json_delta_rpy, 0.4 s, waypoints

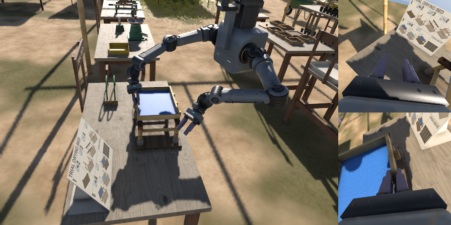R 698 -6 223, 10 73 -68, 94 -29 -17, 15. L 564 390 271, 76 27 -59, 34 -94 0, 42. Base. Camera 1061 1250 1079, -35 -74 -58, -92 39 6

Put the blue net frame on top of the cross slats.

{"right": {"position": {"x": -1.0, "y": 0.3, "z": -6.1}, "rotation": {"roll": 0.0, "pitch": 0.6, "yaw": 0.0}, "grip": 0.35}, "left": {"position": {"x": -0.3, "y": -0.5, "z": 0.4}}, "base": {"forward": 0.1, "left": -0.7, "turn_left": 0.0}}
